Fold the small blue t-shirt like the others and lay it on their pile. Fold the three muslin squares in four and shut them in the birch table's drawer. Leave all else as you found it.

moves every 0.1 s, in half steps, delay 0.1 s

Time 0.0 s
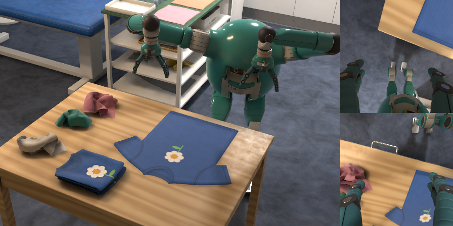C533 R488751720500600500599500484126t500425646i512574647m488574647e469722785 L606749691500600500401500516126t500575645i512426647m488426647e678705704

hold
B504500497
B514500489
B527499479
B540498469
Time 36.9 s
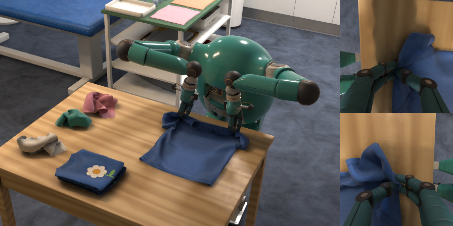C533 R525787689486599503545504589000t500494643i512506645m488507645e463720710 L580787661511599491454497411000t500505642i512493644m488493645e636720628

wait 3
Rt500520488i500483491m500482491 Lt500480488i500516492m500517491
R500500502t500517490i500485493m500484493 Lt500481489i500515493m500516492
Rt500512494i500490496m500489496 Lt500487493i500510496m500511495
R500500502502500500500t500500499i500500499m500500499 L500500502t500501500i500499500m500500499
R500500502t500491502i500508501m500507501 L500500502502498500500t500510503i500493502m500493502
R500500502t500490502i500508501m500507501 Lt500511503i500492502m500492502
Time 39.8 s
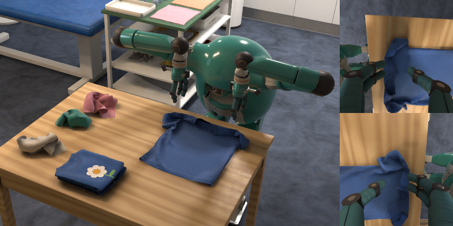C533 R518759683500600500545500589044t500469646i512530647m488529647e458712724 L579759652500600500455500411044t500531646i512471647m488470647e650713633

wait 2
R500500498 L498500498
R500500496 L498500496 B498500500
R497500494 L497500494 B497500500
R496500494 L497500494 B496500500
R495500492 L495500492 B495500500
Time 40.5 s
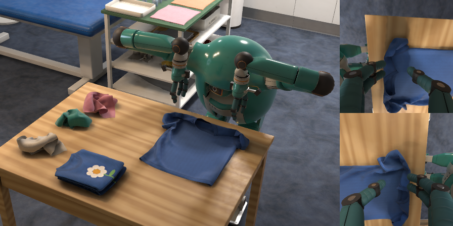C533 R518759683500600500545500589044t500469646i512530647m488530647e459712725 L578759652500600500455500411044t500531646i512471647m488470647e650713634

R493500489 L493502489 B493500500
R493500487 L493500487 B492500500
R493500485 L491500485 B491500500
R490500481 L490500481 B490500500
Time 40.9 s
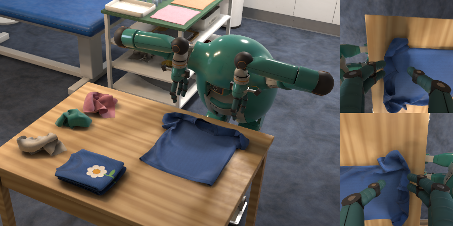C533 R518759683500600500545500589044t500469646i512530647m488530647e461713727 L578759652500600500455500411044t500531646i512471647m488470647e650714636

R488500479 L488500479 B489501500
R488500479 L488500479 B488501500
R488500477 L488500477 B487500500
R486500475 L486500475 B486500500
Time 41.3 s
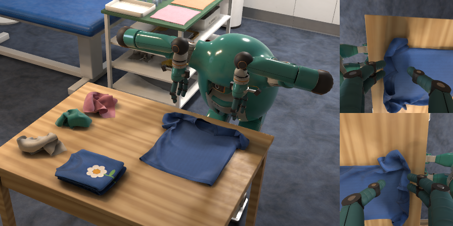C533 R518759682500600501545500589044t500469646i512530647m488530647e463714730 L578759651500600500455500411044t500531646i512471647m488470647e651715640

R484500473 L484500475e490496499 B485500500
R486500473 L486500473 B484500500
R485500471 L485500471 B484500500
R484500471 L484500471 B484501500
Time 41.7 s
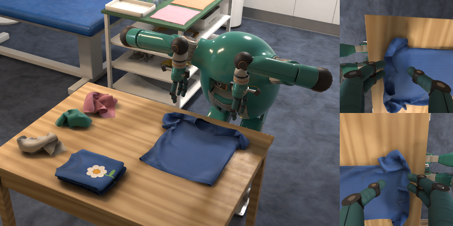C533 R518759682500600500545500589044t500469646i512530647m488530647e467715734 L578759652500600500455500411044t500531646i512471647m488470647e651714645

R483500469 L483500469 B483501500
R485500469 L483500469 B483500500
R484500471 L484500471 B483500500
R482500471 L482500471 B483500500
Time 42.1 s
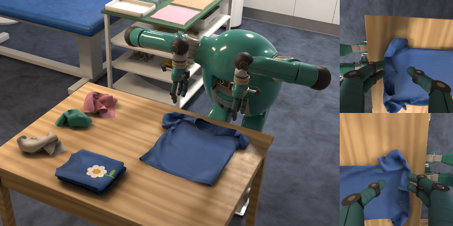C533 R518759682500600501545499589044t500469646i512530647m488530647e471716736 L578759651500600500455500411044t500531646i512471647m488470647e651715649

R483500469 L483500469 B483500500
R485500469 L484500471 B483500500
R484502471 L484500471 B484501500
R484502471 L484500471 B484501500
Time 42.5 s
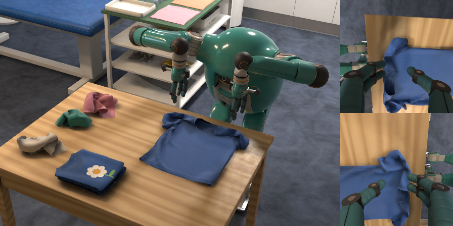C533 R518759682500600501545499589044t500469646i512530647m488530647e477717741 L578759652500600500455500411044t500531646i512471647m488470647e651716656

R485500471 L485502471 B485500500
R488498475e509494491 L486502475 B485500500
R486500477 L486500477 B486500500
R488500477 L488500477 B487500500
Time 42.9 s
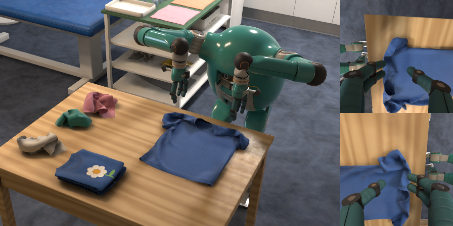C533 R518759682500600501545499589044t500469646i512530647m488530647e482716744 L578759651500600500455500411044t500531646i512471647m488470647e650717661

R488500477 L488500477 B488500501
R488500479 L488500479 B489501500
R491500483 L491500483 B490501500
R493500485 L493500485 B491500500
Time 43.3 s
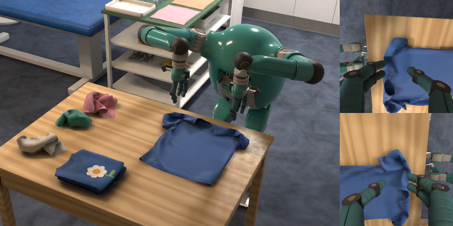C533 R518759682500600501545499589044t500469646i512530647m488530647e486717746 L578759651500600500455500411044t500531646i512471647m488470647e650718665

R493502485 L493500487 B492500500
R491502489 L491500489 B493500500
R495500490 L495500490 B495500500
R497500492 L497500492 B496500500
